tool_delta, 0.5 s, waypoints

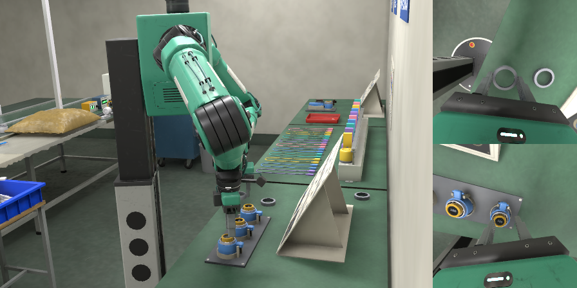R 12 589 1244, -1 100 1, 10 1 -100, 45. L 52 635 1634, 0 98 21, 100 0 -3, 54. Base. Camera 684, -1 26 97, 100 5 0

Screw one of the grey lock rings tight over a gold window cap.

R532551490500500421525 L438490452519501416490 B500500500
